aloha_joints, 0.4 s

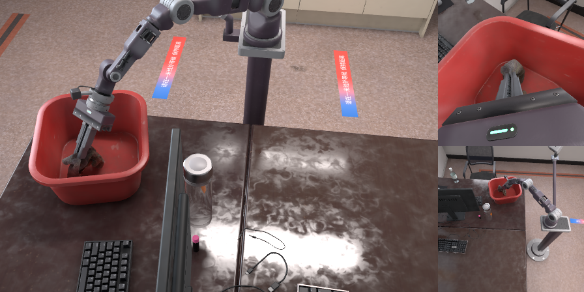R joints 47 71 3 55 22 18 -34, 584 -491 103, 53 -33 -79, -53 -85 0, 5. Camera 1437 -18 1096, -68 -6 -73, -11 99 2
[0.816, 1.245, 0.050, 0.961, 0.381, 0.308, -0.585, 0.04]

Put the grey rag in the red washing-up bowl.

[0.823, 1.330, 0.072, 0.914, 0.373, 0.266, -0.599, 0.00]
